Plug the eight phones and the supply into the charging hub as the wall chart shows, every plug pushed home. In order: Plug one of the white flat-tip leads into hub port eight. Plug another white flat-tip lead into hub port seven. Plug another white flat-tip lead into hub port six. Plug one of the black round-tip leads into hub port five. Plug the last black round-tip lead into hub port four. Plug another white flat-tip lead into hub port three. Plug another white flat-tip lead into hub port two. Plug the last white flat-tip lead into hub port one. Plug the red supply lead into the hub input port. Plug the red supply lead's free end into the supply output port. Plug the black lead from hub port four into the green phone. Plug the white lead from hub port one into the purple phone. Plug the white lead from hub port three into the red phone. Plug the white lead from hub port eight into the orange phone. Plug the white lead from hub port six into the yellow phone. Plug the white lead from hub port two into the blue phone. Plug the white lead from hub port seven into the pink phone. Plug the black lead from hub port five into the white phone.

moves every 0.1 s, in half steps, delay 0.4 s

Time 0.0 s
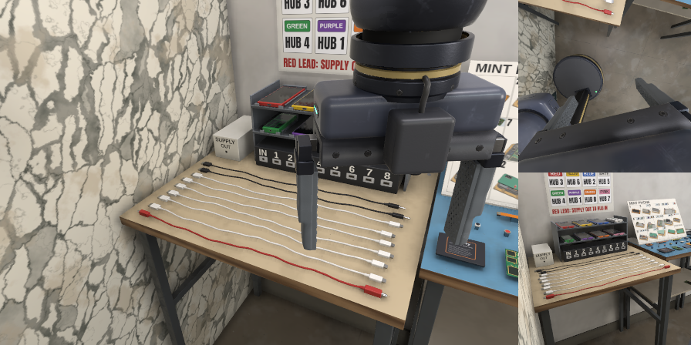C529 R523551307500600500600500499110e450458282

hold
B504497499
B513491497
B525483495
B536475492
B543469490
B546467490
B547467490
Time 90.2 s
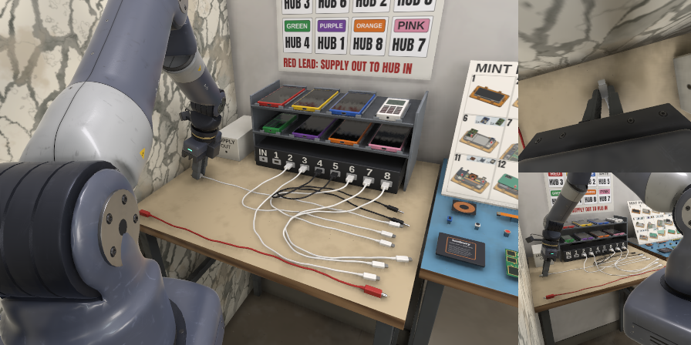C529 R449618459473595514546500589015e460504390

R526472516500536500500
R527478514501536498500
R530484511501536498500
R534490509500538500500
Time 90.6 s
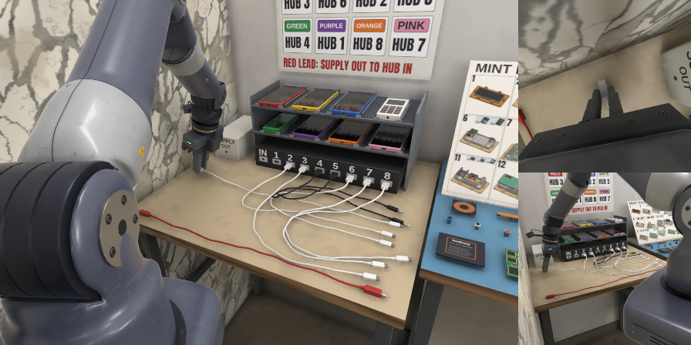C529 R451612461475595518559501581015e461500388

R536494505500538500500
R537498503500536500500
R540500501501536498500
R541504499501536498500
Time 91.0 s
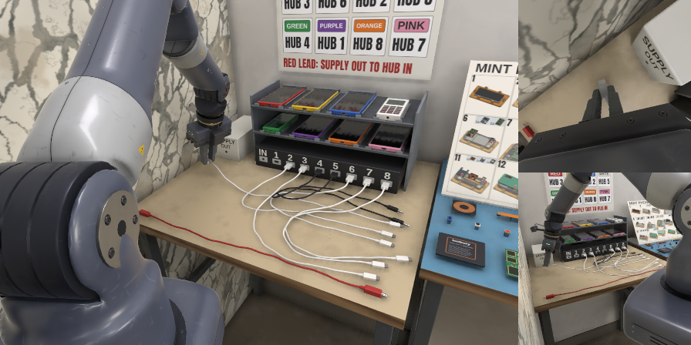C529 R458609464481595524579500561015e463498386

R541504494500536500500
R543504491500536500500
R545502487501538498500
R542502484501536498500
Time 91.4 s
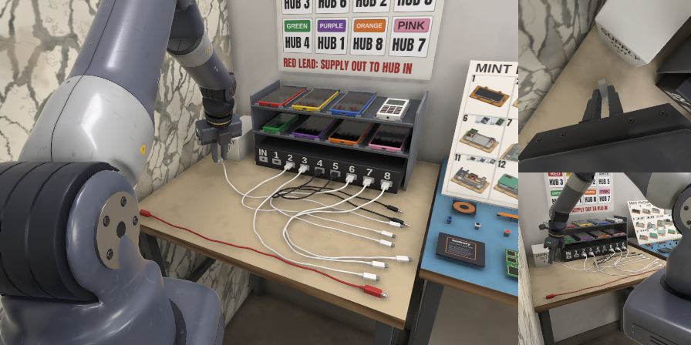C529 R465609465488595528591500541015e464497385

R543502482500536500500
R545502478500536500500
R546500477500538500500
R545500474500536500500
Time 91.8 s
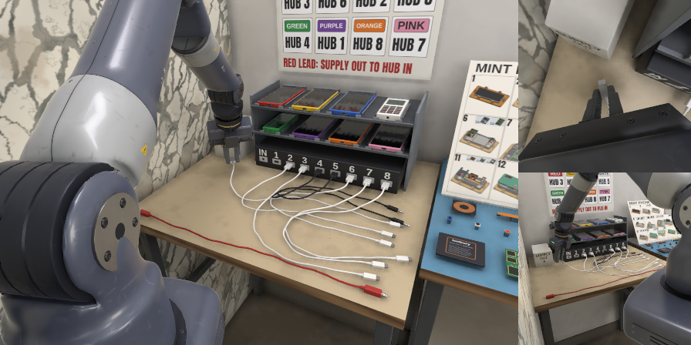C529 R474610463496595530599500514015e467497385

R546500472500536500500
R546500472501536498500
R545500474501536498500
R543502477500534500500
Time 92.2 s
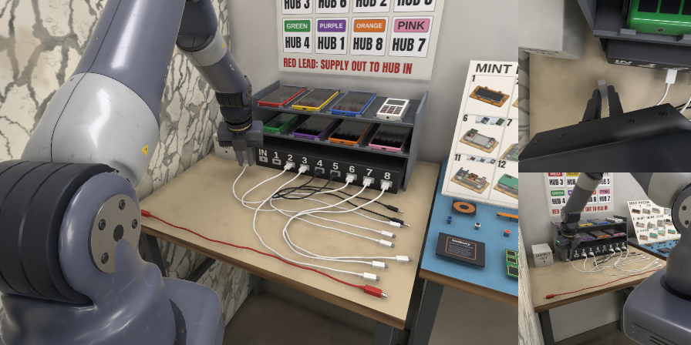C529 R485611458505595530599500483015e470494382

R538504493500524500500
R529508509500514500500
R516506513498506499500
R508500511
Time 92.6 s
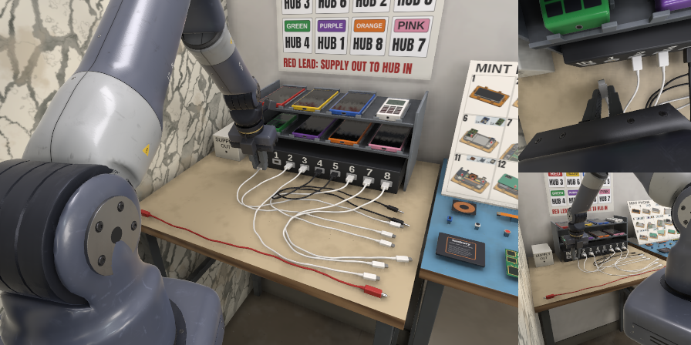C529 R495611453513595528591500458015e473493381

R503498506
R504498502
hold
R500498500
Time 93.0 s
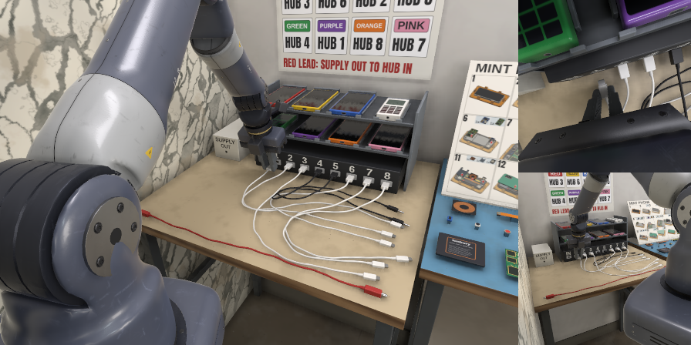C529 R499613455515595527588500452015e475496382

hold
hold
R501498498
hold
hold
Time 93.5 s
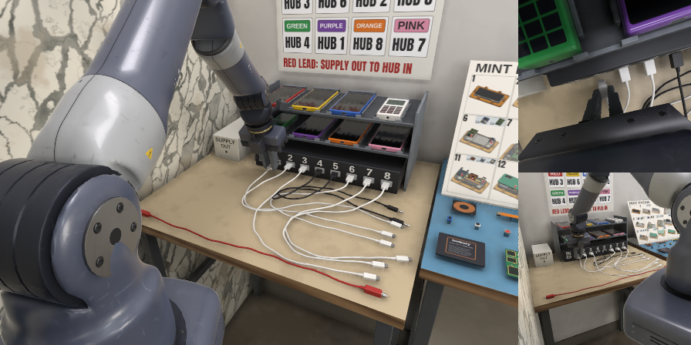C529 R500613456515595527588500452015e475497383

R503498504
R505498507
R504498509
R503498506
R505498507
R507498508
R506498510
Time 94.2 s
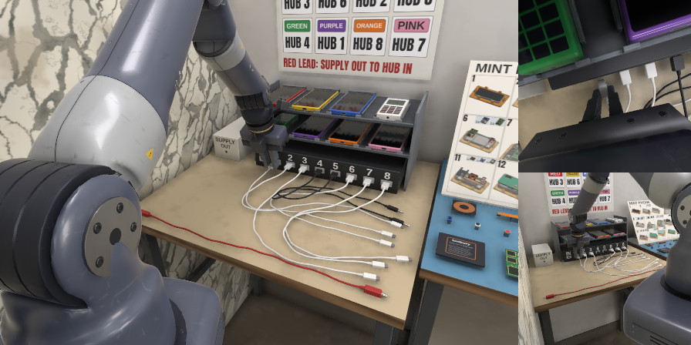C529 R501613457515595527588500452015e476498383

R507498513
R509498514
R508500515
R508498511
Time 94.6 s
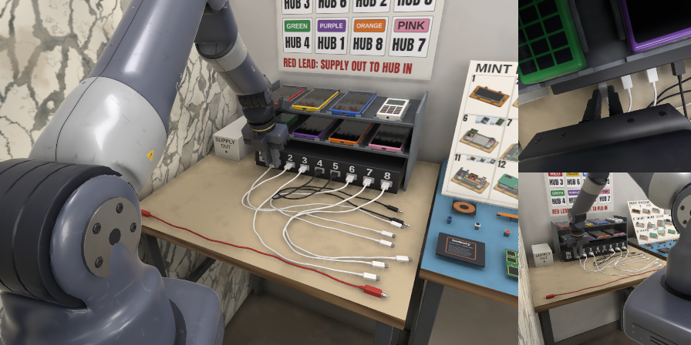C529 R501612459515595526588500452015e476499384

R504498509
R501500503
R499500497
R498498495
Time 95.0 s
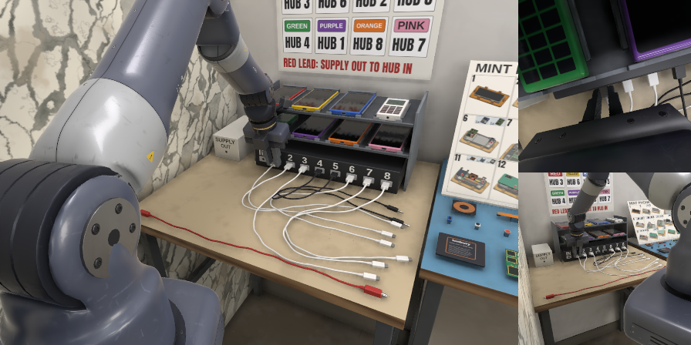C529 R502612460515596525588499452015e476500385

R498498495502500501500
hold
hold
R497498496498500499515
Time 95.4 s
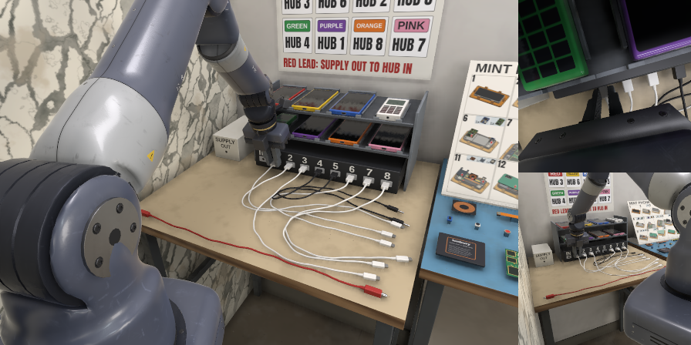C529 R502612460515595527588500452015e476500384

R497498496498500499509
hold
hold
R499496497
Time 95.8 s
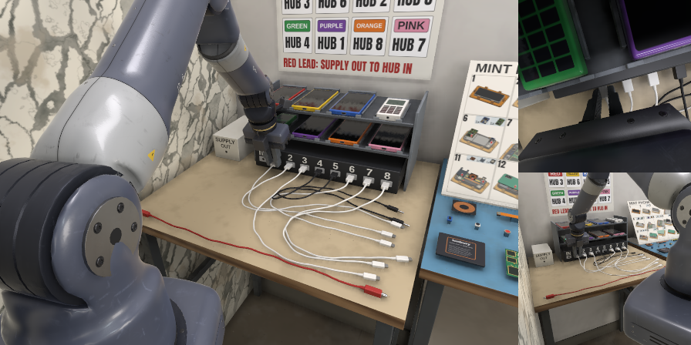C529 R502612460515595527588500452015e476499384

R495478488502502501500
R490458477502508501500
R487446460500518500500
R490448445498528499503
R505464430500534500500
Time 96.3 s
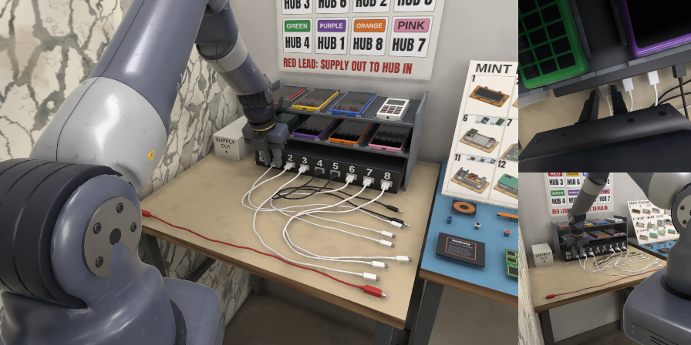C529 R502612460515595527588500452024e476499384

R519482420500536500496
R530494412500538500500
R532498408500538500500
R534500409500536500500
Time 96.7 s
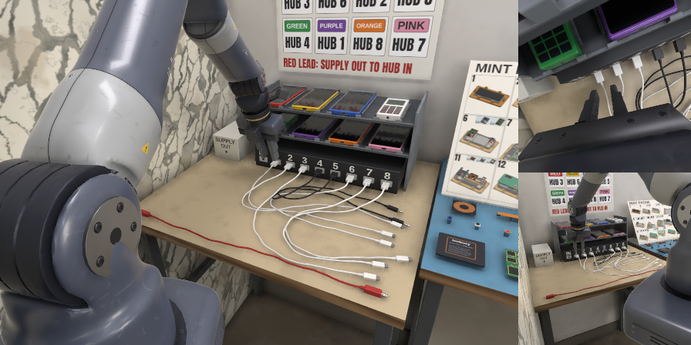C529 R499602452518595525581500441027e473489378

R534500409498534499500
R535500408498536499500
R535502408500536500500
R535504408500536500500
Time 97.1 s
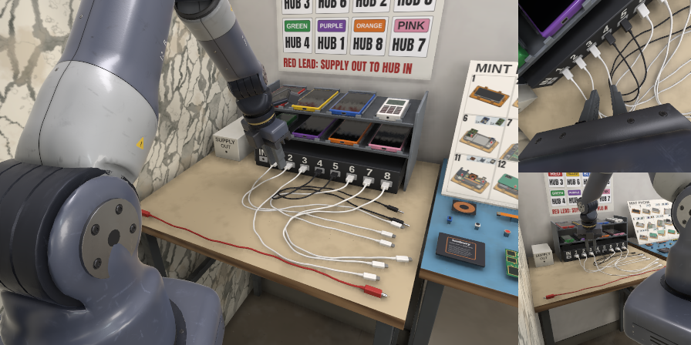C529 R505600433524595520561501421023e474481369

R534504409498536499500
R532504408497536501500
R532504408500536500500
R531504410500536500500
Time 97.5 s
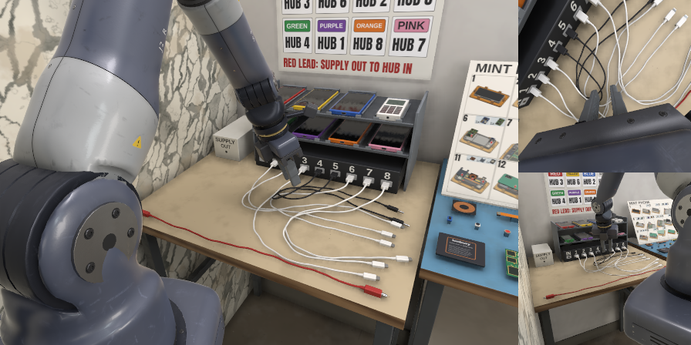C529 R514601411529595512535501406023e478475361

R532506408498536499500
R534506409498536499500
R531506410500536500500
R532508408500536500500
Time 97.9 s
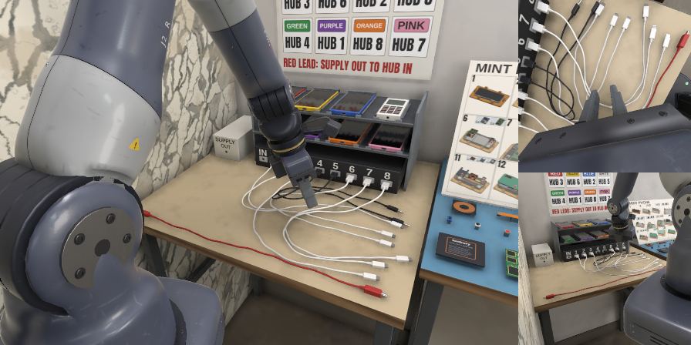C529 R521602392531595503508501400023e483472354

R531508410498536499500
R533510416498536499500
R534516423498534499500
R531524444500526500500
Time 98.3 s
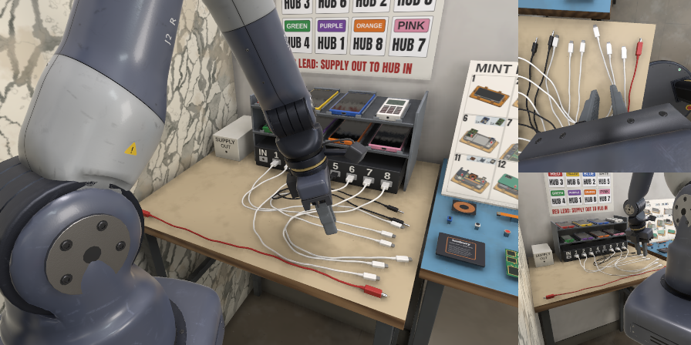C529 R528604372530595495481501402023e489471348

R526526471500518500500
R517518489
R509510496
hold
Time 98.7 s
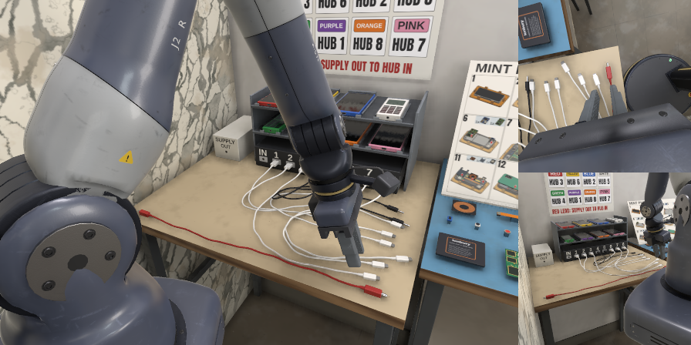C529 R535606356528595488459500409023e495472343

R501502498
hold
R501500498
hold
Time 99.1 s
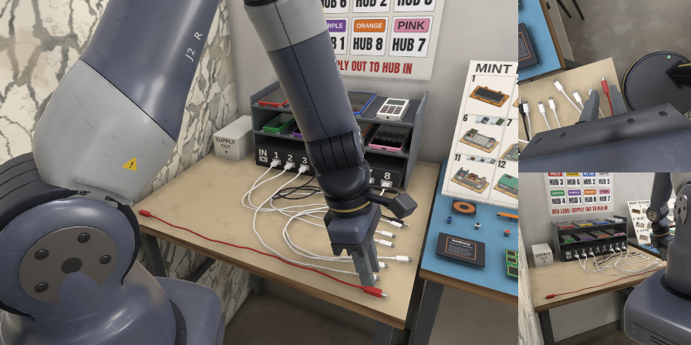C529 R539611352527595485452500412023e501476343

hold
hold
hold
hold
R497500501
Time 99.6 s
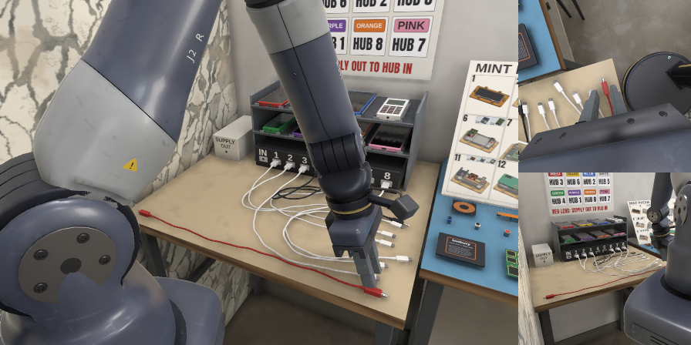C529 R539611352527595485452500412023e501476343

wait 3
R500514500500502500496
R500526500
R498528499
R498522499
R498520499
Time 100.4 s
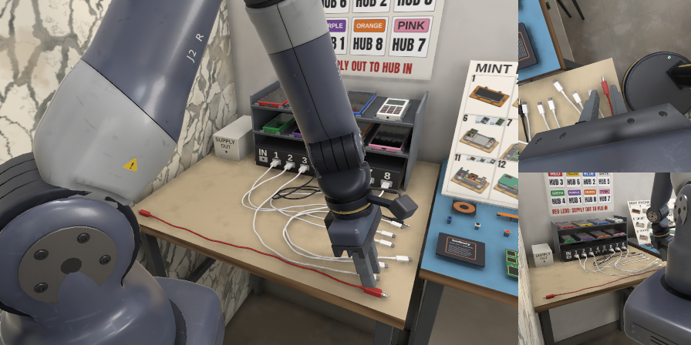C529 R539611352527595485452500412023e501476344

R500516500
R500510500
hold
R498504499500500500481
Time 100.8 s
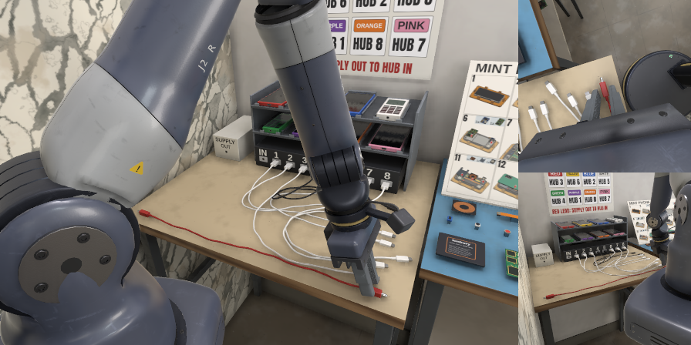C529 R539618352527595485451500413019e505481347

hold
hold
hold
hold
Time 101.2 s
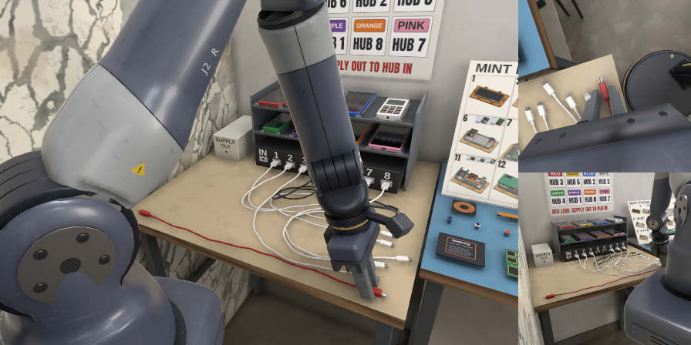C529 R539618352527595485451500413018e506481347

hold
hold
hold
R502484505499496502500
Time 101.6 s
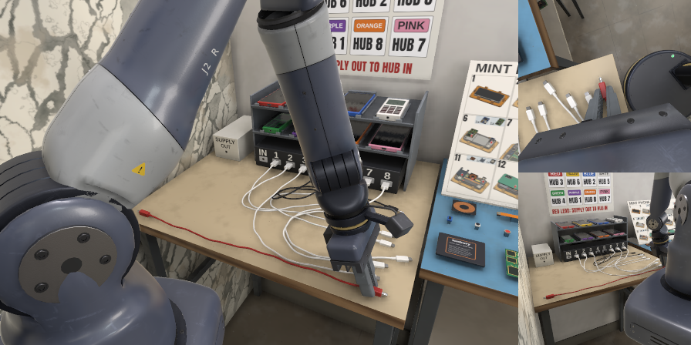C529 R539618353527595486451501413010e506481347

R504462513499490502500
R510442532500478500500
R515432549501468498500
R517432558500464500500
R512440563500464500500
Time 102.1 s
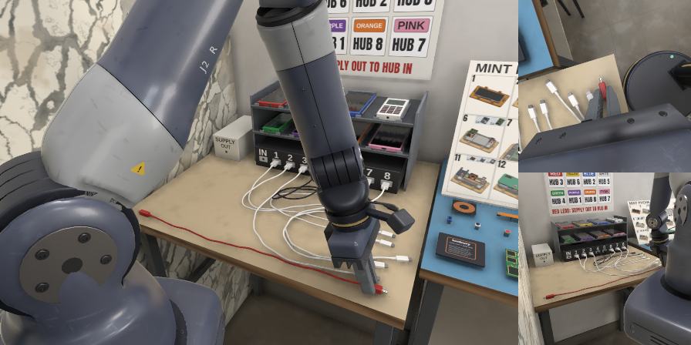C529 R540616354527595486453500412010e505481347

R503454572500462500500
R493468578500462500500
R487484586500462500500
R481494589500462500500
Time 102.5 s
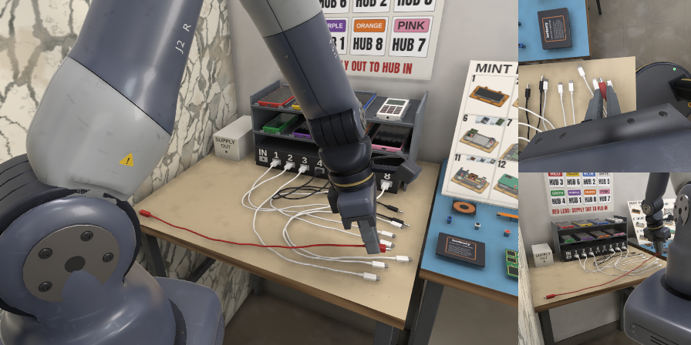C529 R543601366530595493478500402010e494471343

R478500590502464501500
R477500592502464501500
R474502593502462501500
R471502591502464501500
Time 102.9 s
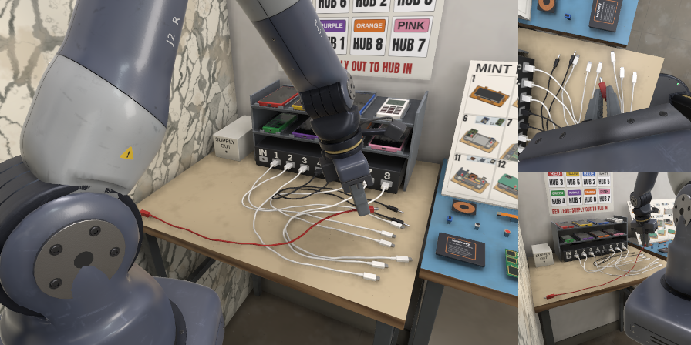C529 R541596382531595500503499400010e490471346

R465504588500464500500
R458504589500462500500
R450508587502462501500
R441510587502464501500
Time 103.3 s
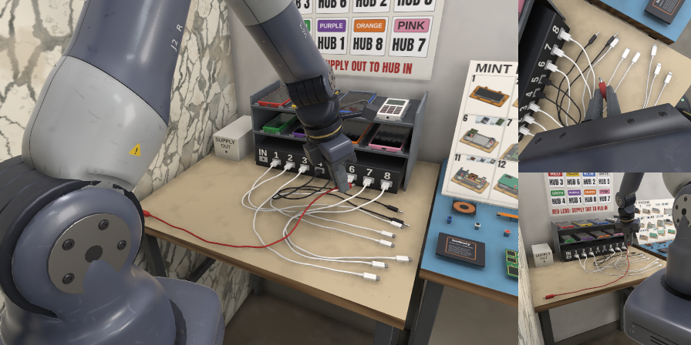C529 R534597404529595510533500406010e487475356

R434512583502466501500
R425516578502468501500
R421518569500470500500
R414520566500470500500
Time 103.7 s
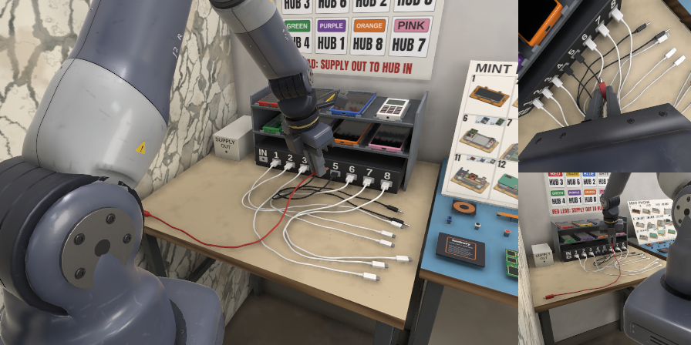C529 R525598421526595517556500417010e484478362

R411520562502472501500
R415522559502474501500
R421528560502474501500
R435532561502478501500
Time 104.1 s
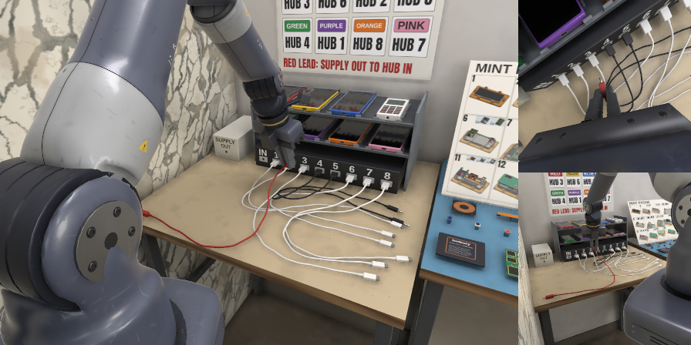C529 R506603440520595523576499435010e476485373

R467532550500488500500
R499530536500496500500
R511518522
R510504512
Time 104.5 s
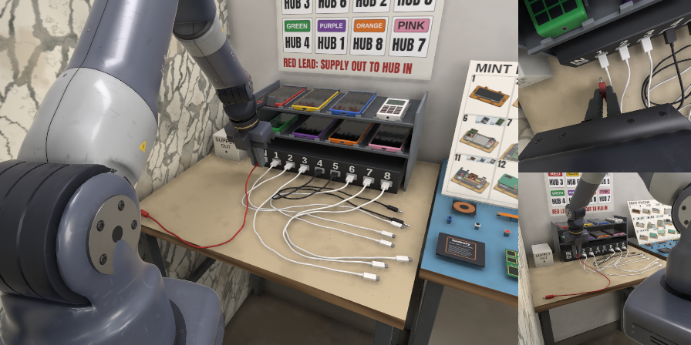C529 R490608452516595526586500448010e470489379

R506498505
R504498502
R502498501
hold
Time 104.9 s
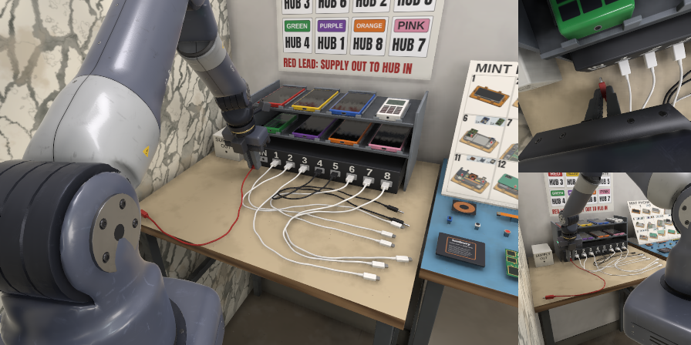C529 R489613459515595527587500451010e469498385

R501498498
hold
hold
hold
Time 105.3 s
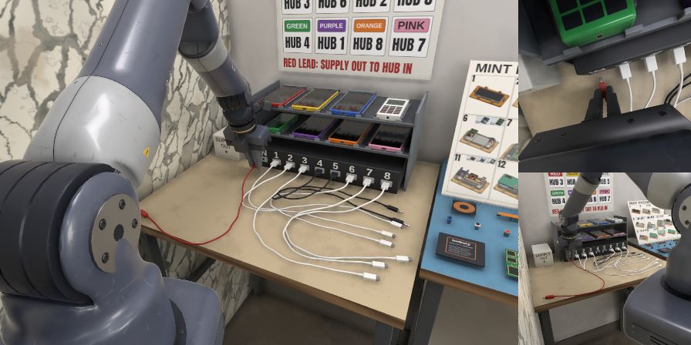C529 R490613460515595527587500451010e469498385

hold
R502498496
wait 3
R503496504
R505496507
R505498507
R506498505
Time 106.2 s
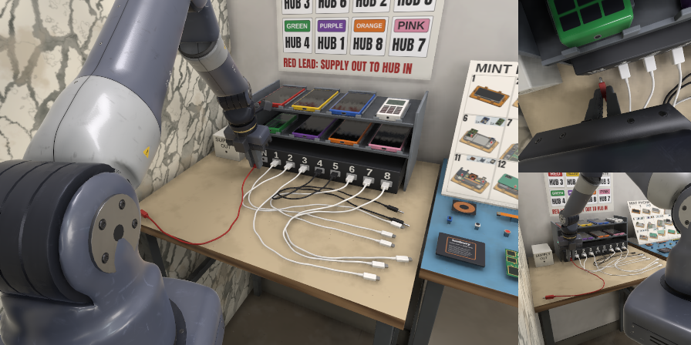C529 R490613460515595527587500451010e470498385

R505498507
R507498508
R508498511
R508498511
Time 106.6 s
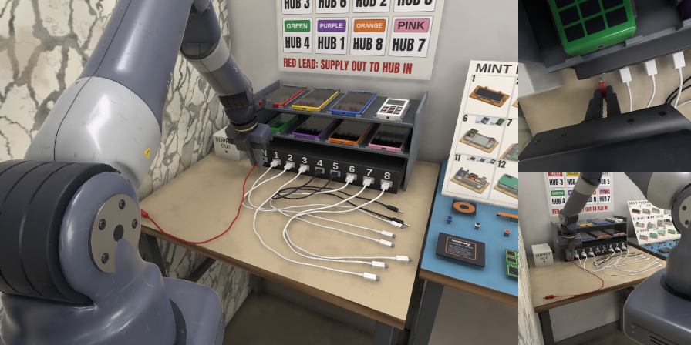C529 R491613462515595527587500451010e470499385

R509498514
R510498516
hold
hold
